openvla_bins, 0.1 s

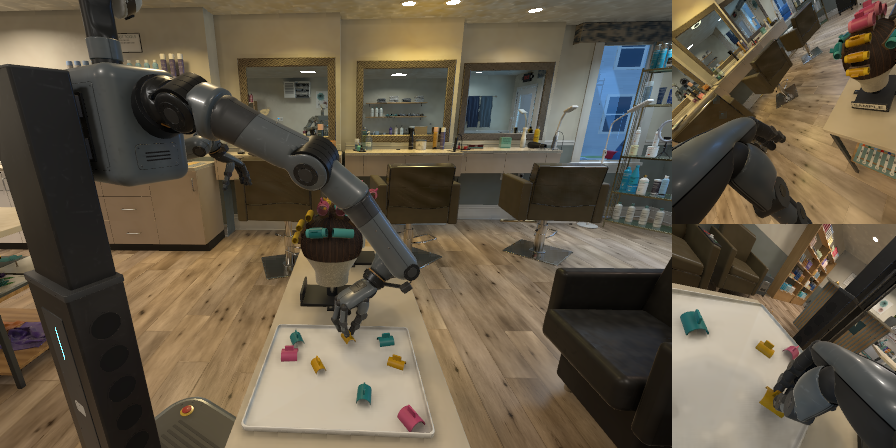R 34 279 850, -13 96 25, -92 -2 -39, 0, tips 17 40 123, 24 55 124, 6 56 124, -13 40 64. L -392 -156 1279, 1 95 30, -51 26 -82, 96, tips 17 13 122, 29 -106 123, 6 -107 125, -18 -107 121. Base. Camera 568, -1 -95 -30

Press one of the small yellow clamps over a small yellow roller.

122 115 125 124 132 130 0 128 128 128 128 127 128 128 128 128 128 128 128 128 128 128 128 128 128 255 128 128 128 128 128 128 128 128 128 128 128 128 128 128 128
